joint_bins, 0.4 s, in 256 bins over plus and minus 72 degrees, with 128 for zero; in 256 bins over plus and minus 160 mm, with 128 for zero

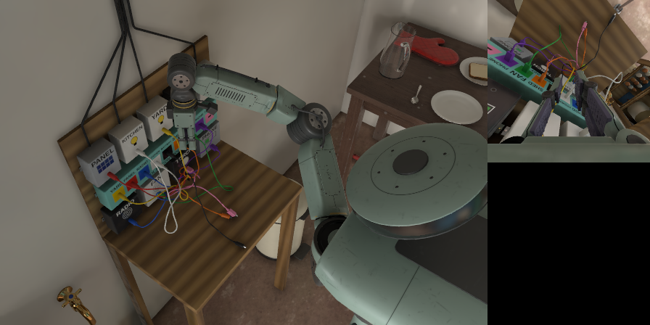R joints 49 115 -68 79 111 -113 2, 737 -40 301, 4 1 -100, -61 79 -2, 23. Torso joints 603. Base. Camera 81 568 1250, 39 -51 -77, -80 -60 0

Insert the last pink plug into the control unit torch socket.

138 124 128 152 128 129 71 48 126 128 128 128
